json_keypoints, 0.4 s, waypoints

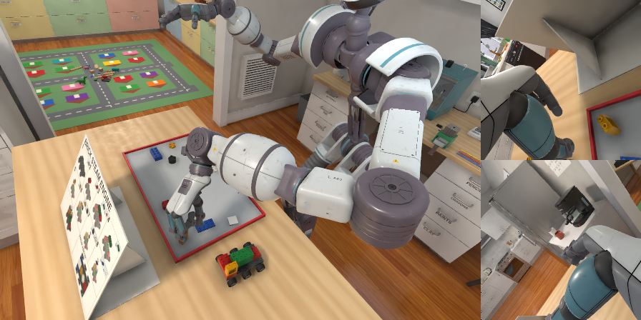R 629 -411 458, 53 81 -25, 82 -57 -8, 119, tips 21 -14 152, 30 130 154, 6 130 155. L 712 324 120, -16 28 -94, -79 -61 -4, 26, tips 21 -26 153, 22 -91 155, 8 -54 92. Base. Camera 765 741 783, -29 -68 -67, -95 30 10
{"right": {"points": [564.7, -507.9, 488.1, 571.7, -371.5, 464.2, 685.7, -450.2, 452.5], "thumb": [21.3, -13.6, 151.9], "index": [29.9, 129.6, 153.6], "middle": [5.8, 130.3, 154.5]}, "left": {"points": [731.3, 290.1, 233.8, 693.4, 310.0, 119.4, 729.8, 338.0, 121.5], "thumb": [21.3, -26.0, 152.9], "index": [22.1, -90.8, 154.5], "middle": [8.1, -53.8, 92.4]}, "base": [0.0, 0.0, 0.000]}

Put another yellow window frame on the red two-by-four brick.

{"right": {"points": [564.4, -508.2, 485.9, 571.3, -371.7, 462.1, 685.3, -450.4, 450.2], "thumb": [21.2, -13.5, 151.9]}, "left": {"points": [761.6, 257.0, 191.1, 720.4, 271.3, 77.0, 752.9, 304.4, 78.8], "thumb": [20.9, -25.3, 152.9], "index": [21.7, -90.9, 154.4], "middle": [8.0, -54.0, 92.7]}, "base": [-0.5, -0.1, 0.000]}
